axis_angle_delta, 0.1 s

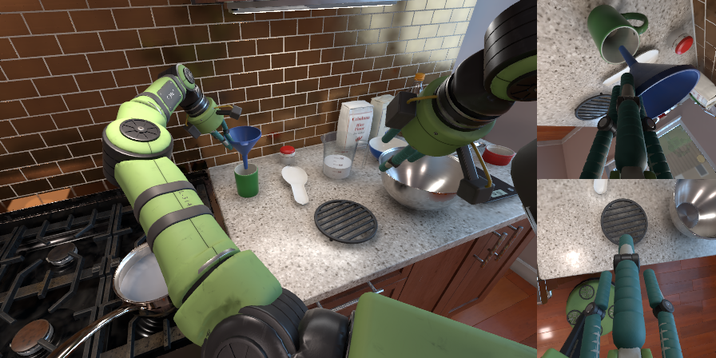R 394 119 337, 57 30 -77, 81 -38 45, 46. L 540 552 206, 45 -21 -87, 77 59 25, 8. Camera -31 149 552, 74 36 -57, 41 -91 -3

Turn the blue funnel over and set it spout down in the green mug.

right position: 0.0 0.1 0.0; rotation: -0.84 -0.53 -0.14 0.1
left position: -0.1 0.1 -5.7; rotation: -0.02 1.00 -0.03 0.6; gripper: 0.0
